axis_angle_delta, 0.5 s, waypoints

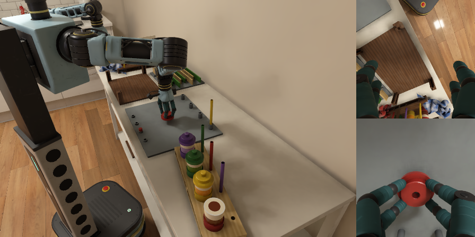R 411 -221 66, 0 0 -100, 39 92 0, 28, tips 19 -22 130, 19 23 131, -19 23 131, -19 -23 130. L 395 234 296, 4 3 -100, -62 78 0, 112, tips 19 66 131, 19 -66 131, -19 -66 131, -19 66 131. Base. Camera -285 -974 707, 60 58 -55, 68 -73 -5

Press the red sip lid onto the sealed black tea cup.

right position: -3.1 -5.1 3.0; rotation: 0.26 -0.21 -0.94 0.2; gripper: 1.3; thumb: 0.0 1.5 -0.5; index: 0.0 -2.3 -0.8; middle: 0.0 -2.4 -0.9; ring: 0.0 2.3 -0.8
left position: 0.0 0.0 0.0
base: 0.0 0.0 0.0
